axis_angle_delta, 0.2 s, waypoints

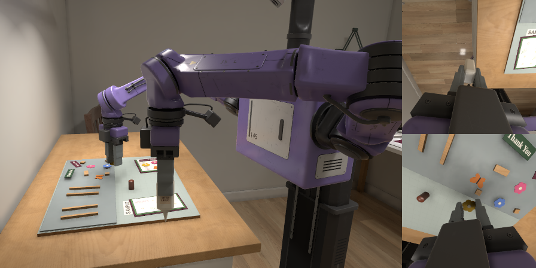R 509 -327 910, 0 -1 -100, 49 -87 1, 29. L 490 170 1023, 0 0 -100, -36 -93 0, 23. Base. Camera 664 687 1268, -41 -88 -25, -91 42 4

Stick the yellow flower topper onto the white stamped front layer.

right position: -3.6 11.1 0.0; rotation: 0.17 0.05 0.98 2.3; gripper: 2.7
left position: 0.1 0.0 0.0; rotation: -0.70 -0.71 0.09 0.4; gripper: 0.0
base: 0.0 0.0 0.0
